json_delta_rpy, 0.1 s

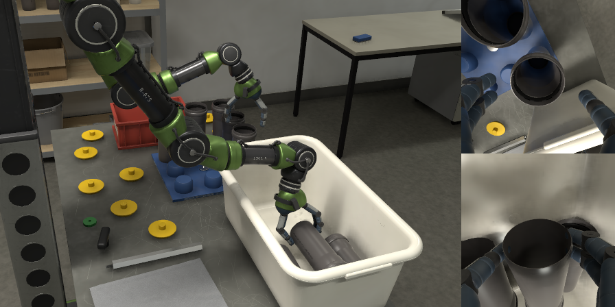R 614 -280 89, 33 -29 -90, 94 1 34, 67, tips 0 -43 145, 12 41 147, -12 42 147. L 599 152 251, -2 0 -100, 81 -59 -1, 102, tips 0 60 145, 12 -59 147, -12 -59 146. Base. Camera -37 -1298 1038, 32 80 -50, 93 -35 4

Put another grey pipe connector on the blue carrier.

{"right": {"position": {"x": -0.1, "y": 0.0, "z": 0.6}, "grip": 0.42}}
